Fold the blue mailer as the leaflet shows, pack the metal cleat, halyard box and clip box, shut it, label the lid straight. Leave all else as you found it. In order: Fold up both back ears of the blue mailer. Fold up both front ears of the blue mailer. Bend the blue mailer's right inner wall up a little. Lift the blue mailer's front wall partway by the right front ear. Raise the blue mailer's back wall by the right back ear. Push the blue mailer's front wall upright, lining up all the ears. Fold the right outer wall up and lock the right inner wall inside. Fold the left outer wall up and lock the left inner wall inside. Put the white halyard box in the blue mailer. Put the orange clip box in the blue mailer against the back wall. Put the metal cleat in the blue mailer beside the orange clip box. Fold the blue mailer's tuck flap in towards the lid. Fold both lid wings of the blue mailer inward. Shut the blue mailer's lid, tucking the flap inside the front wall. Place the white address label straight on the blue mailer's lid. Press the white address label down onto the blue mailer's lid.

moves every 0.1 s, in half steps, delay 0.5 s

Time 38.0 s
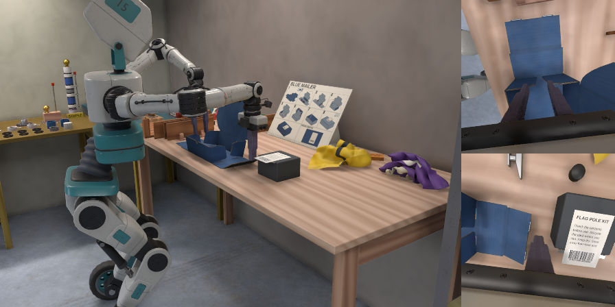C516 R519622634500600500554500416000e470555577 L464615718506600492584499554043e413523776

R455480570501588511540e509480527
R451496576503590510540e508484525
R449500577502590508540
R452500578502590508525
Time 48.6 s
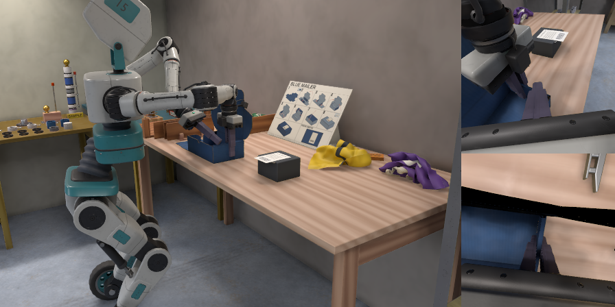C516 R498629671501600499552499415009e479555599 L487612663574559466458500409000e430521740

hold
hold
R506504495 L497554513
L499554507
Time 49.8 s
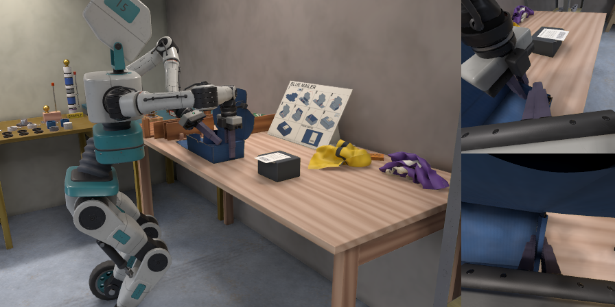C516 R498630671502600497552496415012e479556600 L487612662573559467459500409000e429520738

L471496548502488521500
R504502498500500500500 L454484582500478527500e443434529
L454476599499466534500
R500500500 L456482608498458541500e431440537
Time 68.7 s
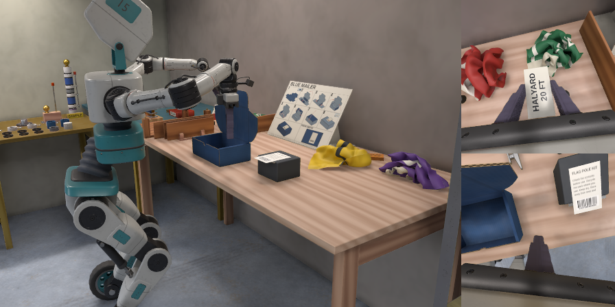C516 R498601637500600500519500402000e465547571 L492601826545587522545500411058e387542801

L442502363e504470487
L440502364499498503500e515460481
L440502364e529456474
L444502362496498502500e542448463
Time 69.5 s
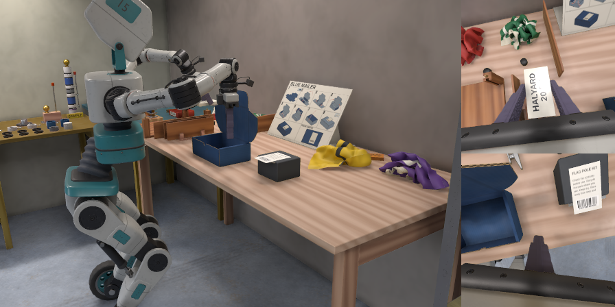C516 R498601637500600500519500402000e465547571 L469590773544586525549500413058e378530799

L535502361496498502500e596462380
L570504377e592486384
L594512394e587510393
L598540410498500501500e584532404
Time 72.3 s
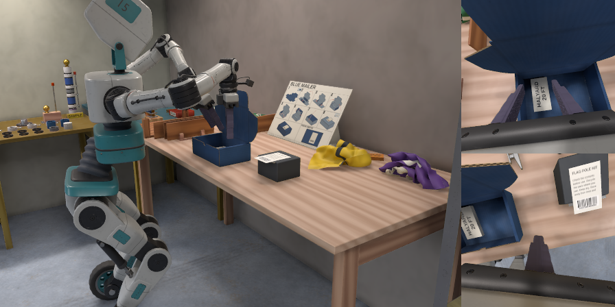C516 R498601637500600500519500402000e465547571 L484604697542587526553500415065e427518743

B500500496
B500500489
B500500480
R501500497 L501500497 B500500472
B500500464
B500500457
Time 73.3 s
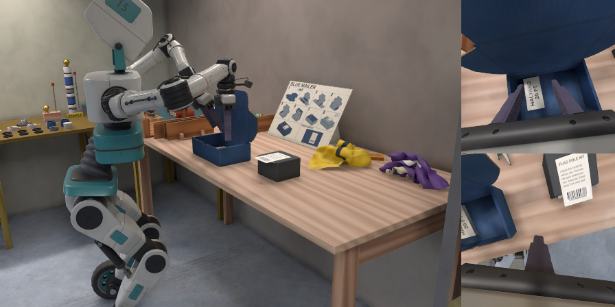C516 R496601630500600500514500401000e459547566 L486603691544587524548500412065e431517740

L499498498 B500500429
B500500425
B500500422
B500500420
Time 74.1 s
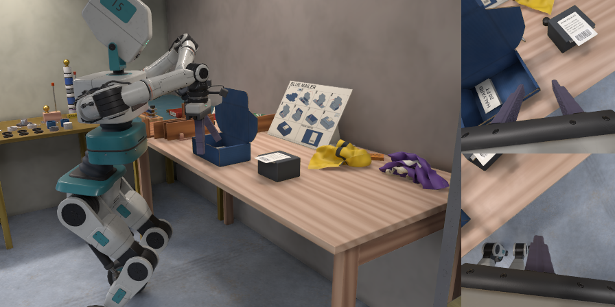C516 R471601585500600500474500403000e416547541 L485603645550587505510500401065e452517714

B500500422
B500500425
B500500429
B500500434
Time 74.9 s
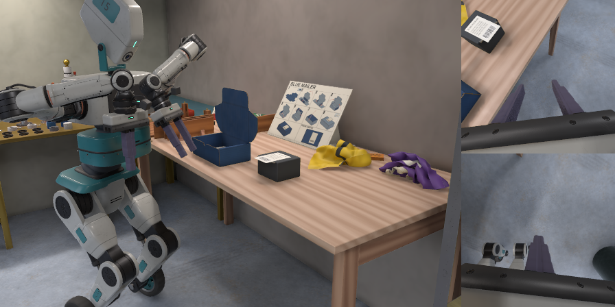C516 R420601548500600500432500427000e351547536 L461603594546587481462500407065e464517671

B500500465
L503500501 B500500473
B500500481
R503500501 B500500488
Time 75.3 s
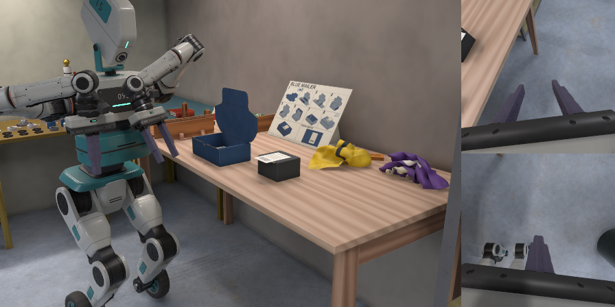C516 R397601541500600500420500440000e326547542 L445603580542587473446500416065e463517653

B501500496
B506500499
B514500500
L502502499 B523500498
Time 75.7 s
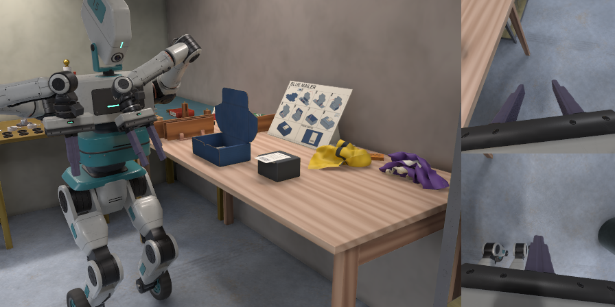C516 R384601540500600500414500449000e312547548 L436603573539587469438500422065e460517643

B532500497
B541500497
B548500497
B553500496
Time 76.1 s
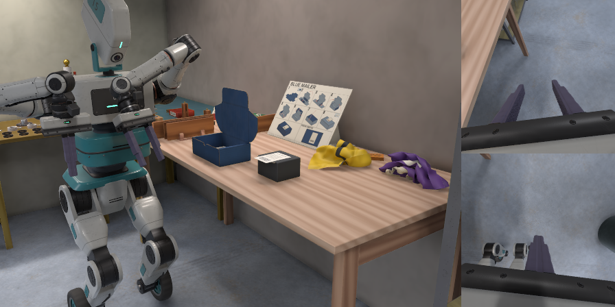C516 R383600539500600499413500450000e310547549 L436603571539587468437500422065e461517641

B558500495
B563499495
B566499495
B568500495
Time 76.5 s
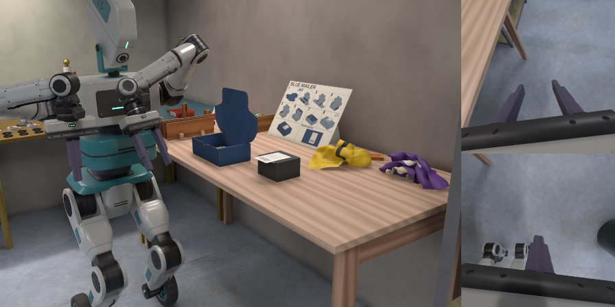C516 R390600528500600499413500451000e317547539 L443603561539587468436500423065e469517630

B569500495
B568500495
B566500495
B564500495
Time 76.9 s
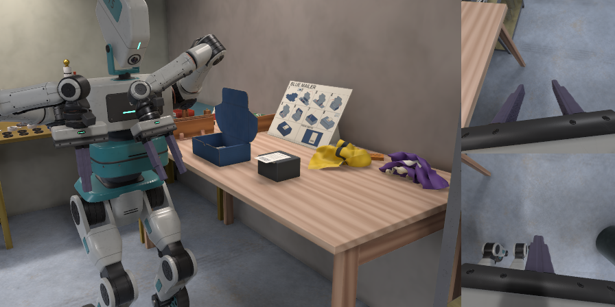C516 R404601508500600499412500452000e331547519 L457603539538587468435500424065e483517608

B560499496
B555499496
B549500496
B542500497
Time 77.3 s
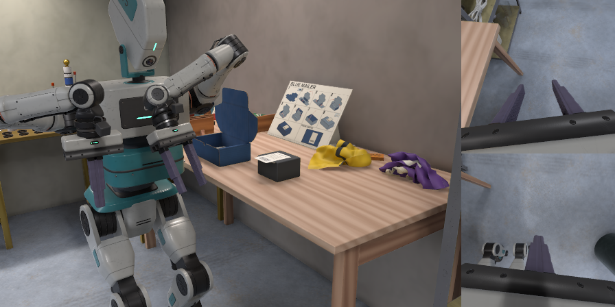C516 R422601480500600500412500453000e347547496 L475603510537587467434500425065e501517582

B534500498
B526500498
B518500498
B509500499
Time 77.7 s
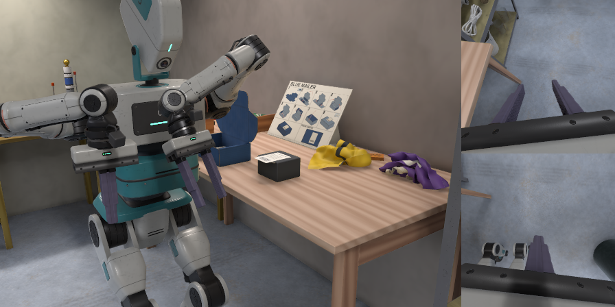C516 R434601459500600500411500454000e361547474 L489603488537587467433500426065e515517559

hold
hold
L525498523500492500530 B500500500
L557500545500484500500
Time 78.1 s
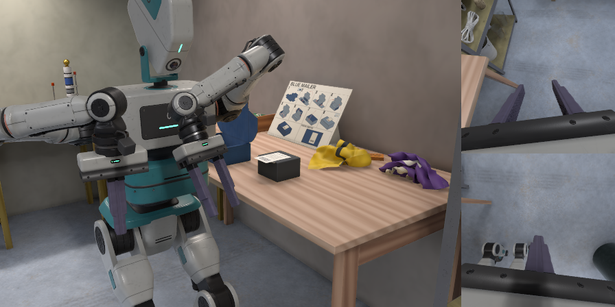C516 R442601447500600500411500455000e369547462 L496603476537587466432500426065e524517545

L590500571500474500500
L611498592500466500500e565480570
L620498601500462500500
L621498602502462499500
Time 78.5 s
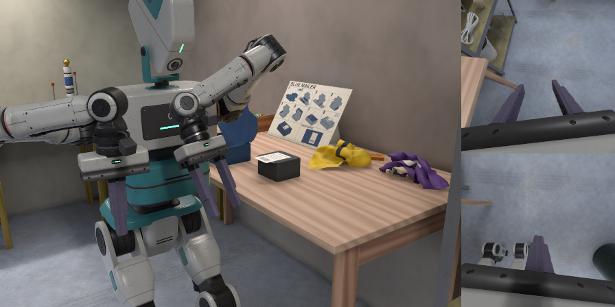C516 R442601446500600500411500455000e370547460 L497603476537587466433500426065e525517543

L622498604502462499500e566500595
L622496604502462499500e561504603
L622496604502462499500e556514606
L621498602502462499500e562544610
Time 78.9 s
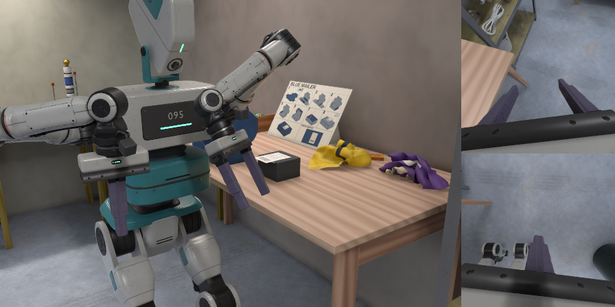C516 R442601446500600500411500455000e370547460 L514603490542587473447499415095e537514554

L619498603502462499500e568576613
L622498604502462499500e553578614
L622498604502462499500e534576613
L619498603503462496500e522578605
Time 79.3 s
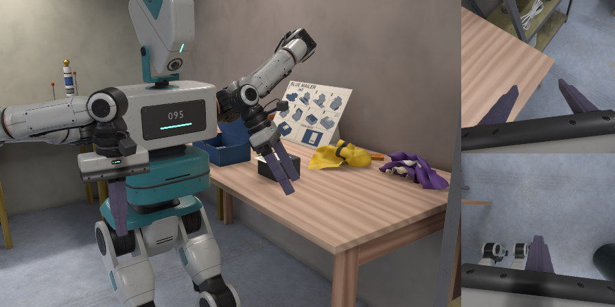C516 R442601446500600500411500455000e370547460 L544602515548587487476499403095e552514576

L620498605503460496500
L621496602501462497500
L622496604502462499500
L620496605504462498500
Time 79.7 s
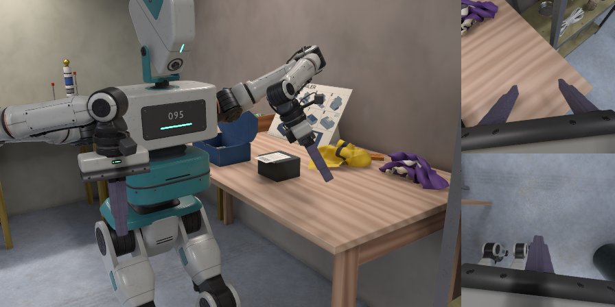C516 R442601446500600500411500455000e370547460 L570602537549587501504499400095e565527601

L620496605503462496500
L619496606501462497500
L614496610501462497500
L608496616503462496500
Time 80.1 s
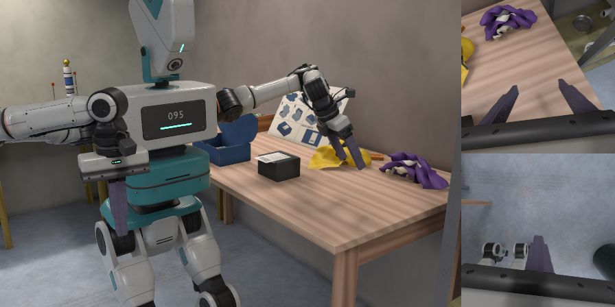C516 R442601446500600500411500455000e370547460 L596601560547587515531499405095e568544623

L596496624504462498500
L585496632502462499500
L566496644501462497500
L545498652503464496500
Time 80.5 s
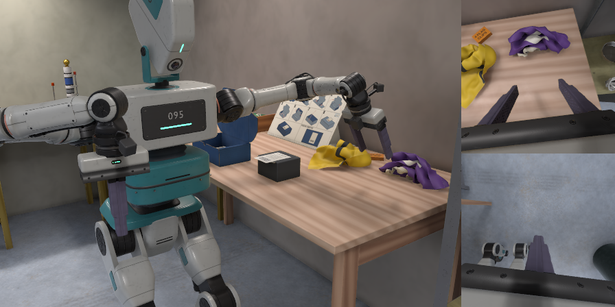C516 R442601446500600500411500455000e370547460 L621601583540587527557500418095e566554632

L527498655503468496500
L512500657503470496500
L505510657502470499500
L503522648502472499500
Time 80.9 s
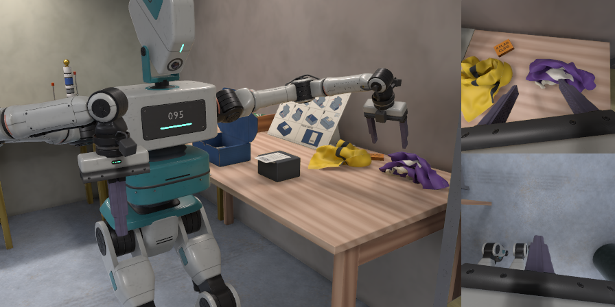C516 R442601446500600500411500455000e370547460 L640601610530587538578501437095e566556633

L502538611504480498500
L502546571504490498500
L504530534
L501510511502498499500
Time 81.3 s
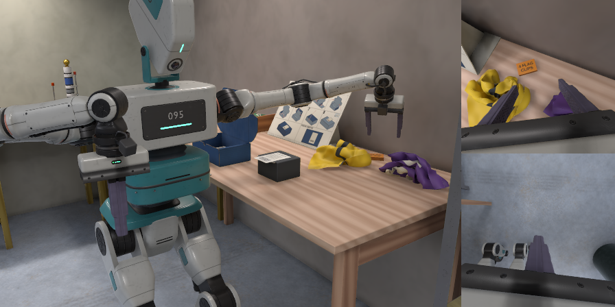C516 R442601446500600500411500455000e370547460 L645601643521587544591500458095e563561638

hold
L500498500
hold
hold
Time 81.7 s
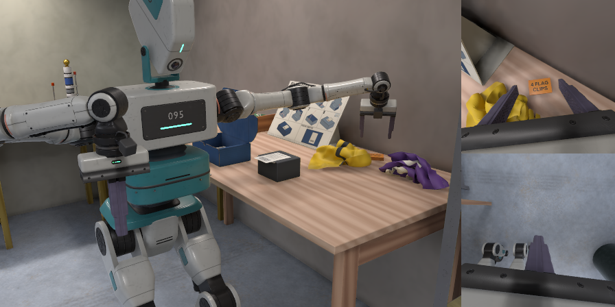C516 R442601446500600500411500455000e370547460 L645609664515587547595500470095e562564641

L502516504500502500497
L504536507500502500496
L506560512
L507574514500502500500
L505570511500502500497
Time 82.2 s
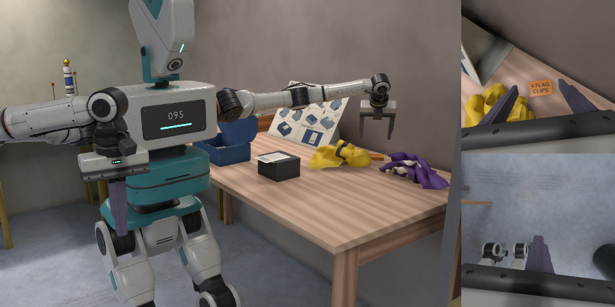C516 R442601446500600500411500455000e370547460 L645610664515587548596500471095e562564641

L503558505
L502538499497502499497
L500522500
L500510500
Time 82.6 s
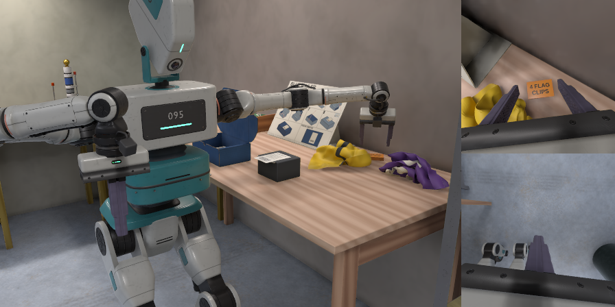C516 R442601446500600500411500455000e370547460 L646619666515586548595500470091e561565641

L500504500
hold
L500500500500500500497
L500500500500500500496
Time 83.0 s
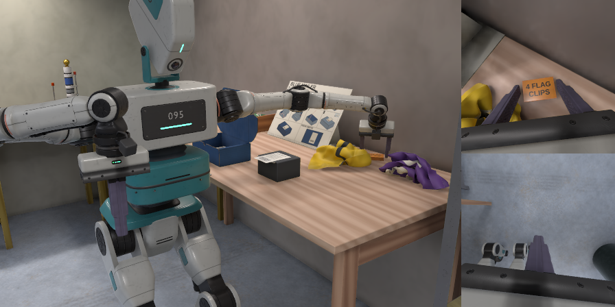C516 R442601446500600500411500455000e370547460 L647630667516586548595500468085e562565641

hold
L500498500500500500497
hold
L500500500500500500497
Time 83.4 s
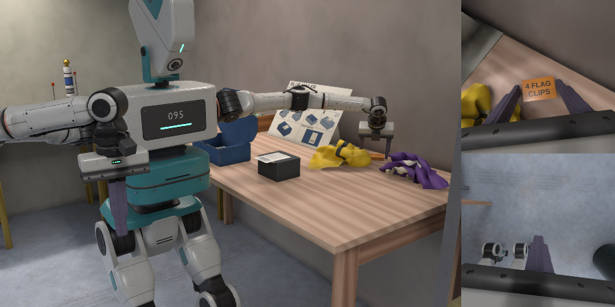C516 R442601446500600500411500455000e370547460 L647631667516587547595500468082e561565641

hold
hold
L498500501
L498490501
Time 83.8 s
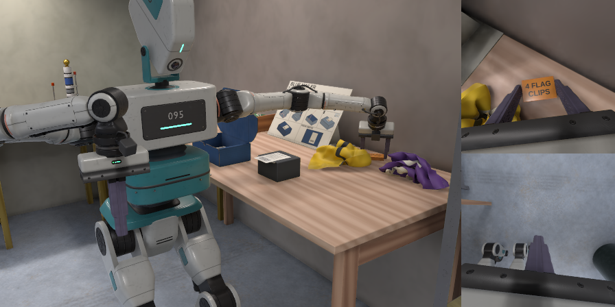C516 R442601446500600500411500455000e370547460 L647631667516587547595500468078e561565641

L499474498
L500442491
L497418486
L495422487
L495444491
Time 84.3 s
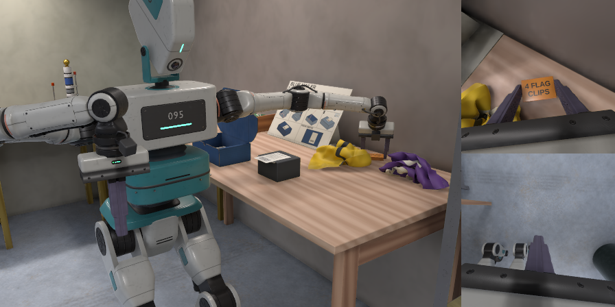C516 R442601446500600500411500455000e370547460 L647631667516587547595500468075e561565641

L497470495
hold
hold
hold
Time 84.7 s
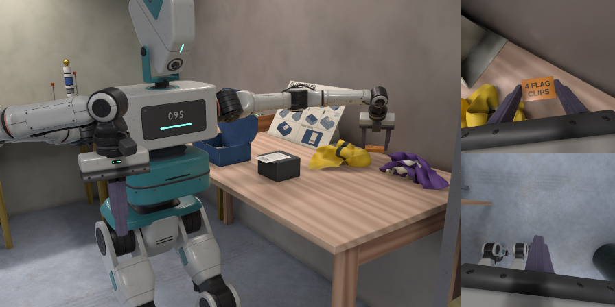C516 R442601446500600500411500455000e370547460 L646620666516587547595499468075e561565642

hold
hold
L502500499
hold
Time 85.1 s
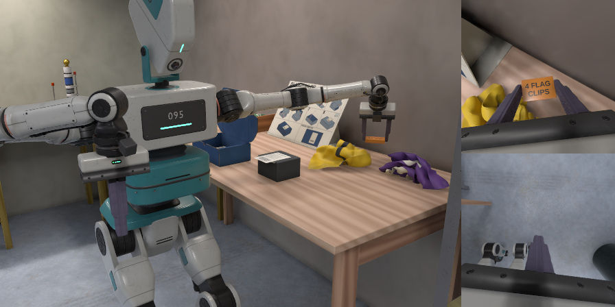C516 R442601446500600500411500455000e370547460 L646612665516587547595499468075e561564642

hold
L500500500
hold
R500500500500500500540 L501496497500500500497
R500500500500500500540 L498474483500504500496
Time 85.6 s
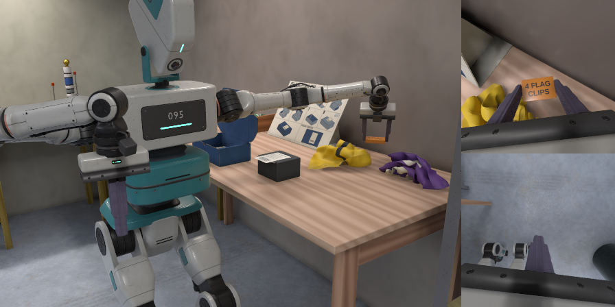C516 R442601446500600500411500455000e370547460 L646612664516587547595500468075e561564642

R499500498500500500540 L494452461500510500509
R496500497500500500540 L491446420500518500500
R496500496500500500540 L486454384501526502500
R494500492500502500532 L484474362501532502500
R494500492 L482492354501534502500
R493500490 L481500352498536501500
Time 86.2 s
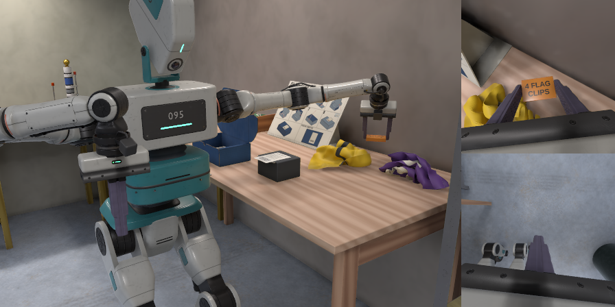C516 R442601446500600500411500455000e370547460 L646608662517587547594499466075e561564641

R490500489503502501500 L481502351496536502500
R487500488 L481502351498536501500
R488500486 L478502350499536503500
R487500484500502500500 L468502353499536503500
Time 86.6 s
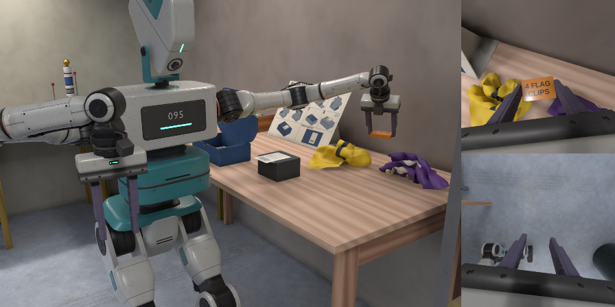C516 R441601445500600500410500456053e369547460 L643600636527586543585500447075e561564642

R487500484 L456498356498538501500
R486500485503502501500 L440496364498540501500e511476468
R486500485 L425494374498542501500e510478470
R486500485501502502500 L409490387498542501500e506482477
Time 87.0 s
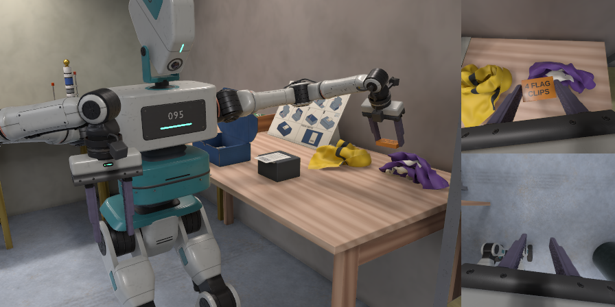C516 R439601442499600501410500457053e368548461 L639600604538586535568500427074e564560637

R486500485500504500500 L395490398499542503500e505484479
R485500483 L383488411499542503500e503482480
R487500482501502502500 L374488423499540503500
R486500485501502502500 L370488429499538503500
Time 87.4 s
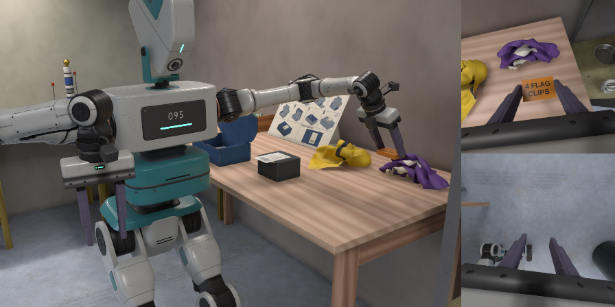C516 R436601439499600502409500458053e367549461 L628599573546586522544500410074e568555627

R487500484501502502500 L369488432501538502500
R487500484502502499500 L367486433501540502500e503460449
R488500486502502499500 L367486433499540503500
R489500488500502500500 L367486433499540503500
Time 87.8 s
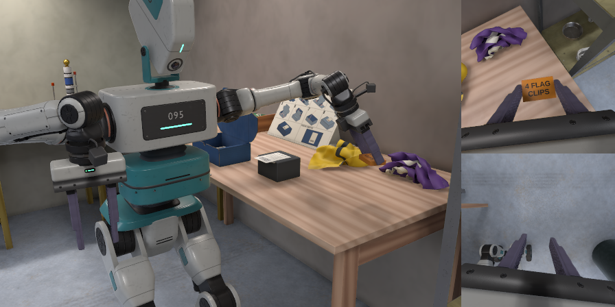C516 R433601436499600503408500460053e365549462 L607597554550586509517500401074e569551622

R489500488 L366486431501540502500
R490500489501502502500 L366486431501538502500e481446404
R492500493 L365486432499538503500e471446403
R495500494 L365484432499540503500e462450403
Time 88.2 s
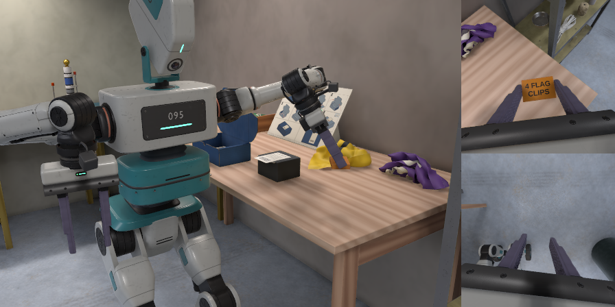C516 R430601432499600504408500461053e365549462 L575594537550586492484500401074e570544613

R496500496 L368486434499540503500
R498500496 L392488445499532503500
R499500498 L422492461499522503500
L458496479498512501500
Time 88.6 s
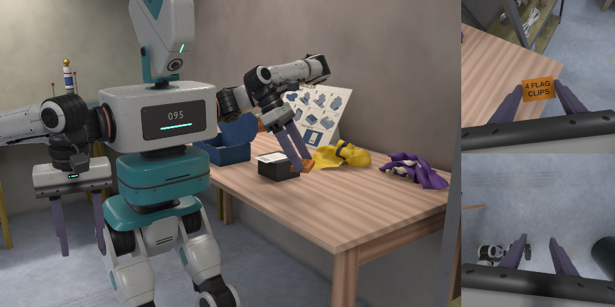C516 R428600429498600505407500463053e365550462 L546591522546586479456501410074e568534594

hold
hold
hold
hold
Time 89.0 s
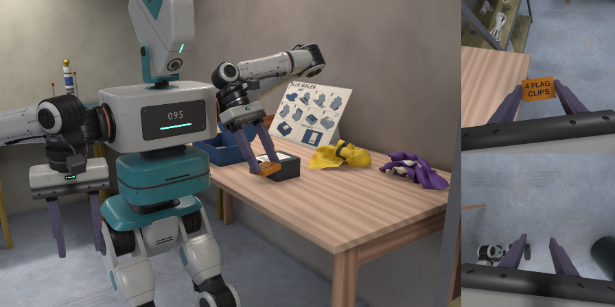C516 R427600428498600505407500463053e365550462 L521588510538587468434501425074e559525574

hold
R498498501
hold
hold
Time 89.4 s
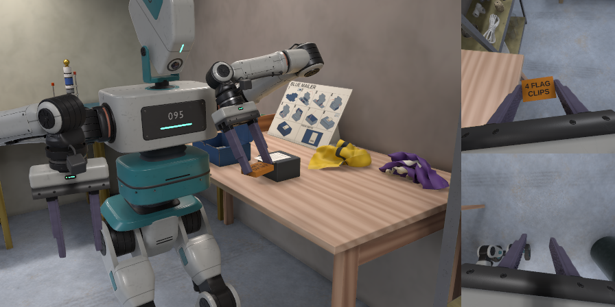C516 R427600428498600505407500463053e365550462 L517588508537586466432500427074e557524570

hold
B497500503
B487500513
B472499527
R502496504 B459498541
L498496505 B449498551
R501500502 L501498502 B443498556
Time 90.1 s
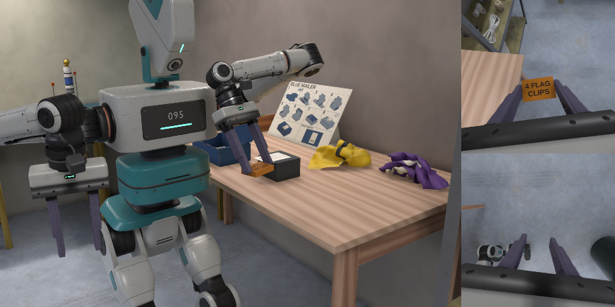C516 R427600428498600505407500463053e364550462 L517588508537586466432500427074e557524570

B440497558
R500500500 B442497557
B448497551
B458498542
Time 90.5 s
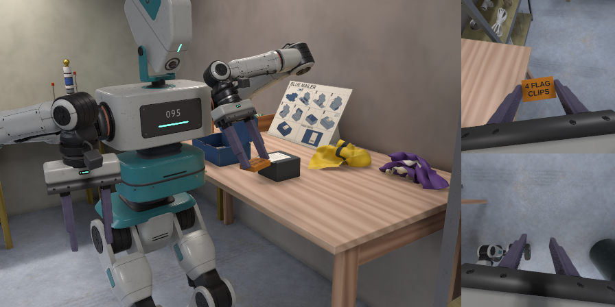C516 R432600436498600505410500456053e367550465 L516588523539587469438500422074e551524587

R499502498 B470499530
B484499516
R498502496 L501502497 B496500506
L500502496 B502500506
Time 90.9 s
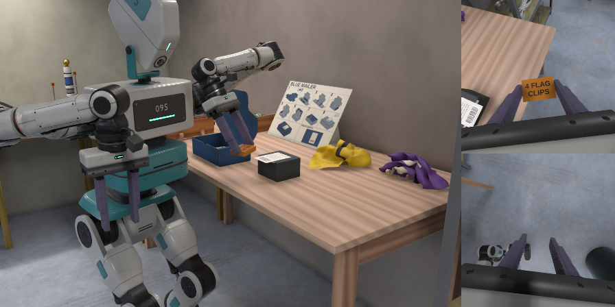C516 R440600458497600504419500441053e372550474 L508588557544586476452500412074e531524627

L501502497501500502500 B502500513
B500500521
R501498502 L499498503 B499500528
B499500535
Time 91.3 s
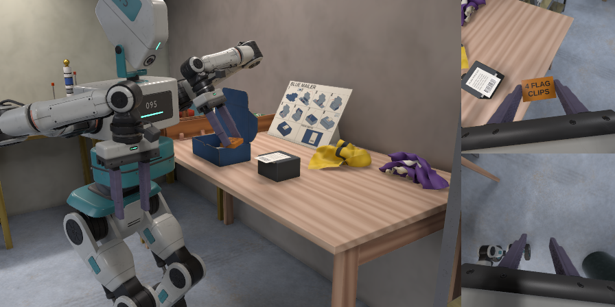C516 R443600470496600503426500433053e373550479 L501588576546586480461500408074e517524647

R503500501 B500500541
L501500502 B500500547
B500500553
B500500558
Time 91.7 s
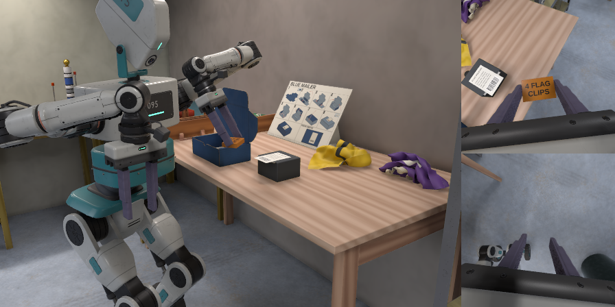C516 R447600470496600504427500431053e378550478 L502588577546587482464500407074e516524650

B500500563
B500500568
R501500502 B500500572
B500500575
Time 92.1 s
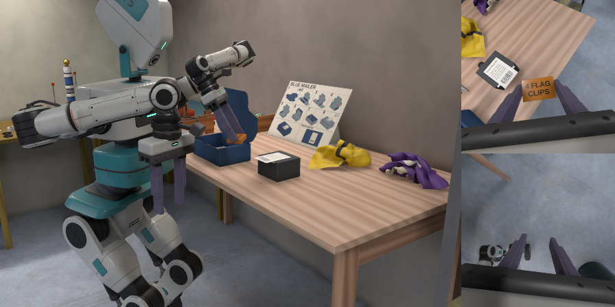C516 R465600477496600503437500422053e395550476 L506588591548587488476500403074e510524664

B500500578
B500500580
B500500582
B500500583
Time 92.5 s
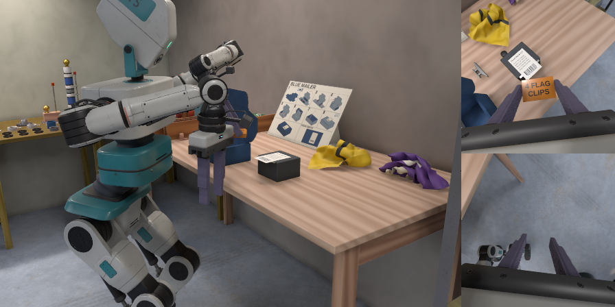C516 R487600489495600502451500413053e421550476 L508588608550587496492500400074e498524683

B500500583
B500500582
B500500582
B500500581
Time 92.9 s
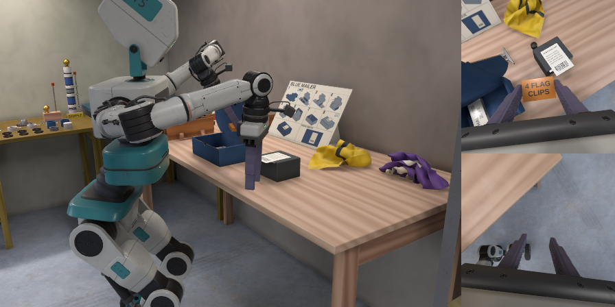C516 R513600512495600501472500404053e453550484 L506588632549587508516500401074e478524704

B500500579
B500500575
B500500572
B500500569
